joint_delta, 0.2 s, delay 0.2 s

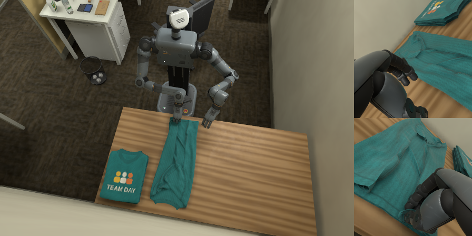R joints 38 14 -69 101 0 -91 80, 492 97 24, 6 -1 -100, 100 0 6, 2, tips 16 37 123, 24 53 125, 6 57 124, -13 56 121. L joints 9 52 4 125 58 -79 8, 545 305 195, 10 -4 -99, -92 39 -11, 52, tips 17 -13 124, 27 -80 125, 6 -81 124, -16 -81 121. Torso joints 581. Base. Camera 1164 199 1557, -41 -7 -91, -17 99 0

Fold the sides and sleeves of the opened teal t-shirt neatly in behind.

R499501499501499499500530t501486501i502519500m500515500r499515500 L500500500500500500500501t500500500i500500500m500500500r500500500 B500500500
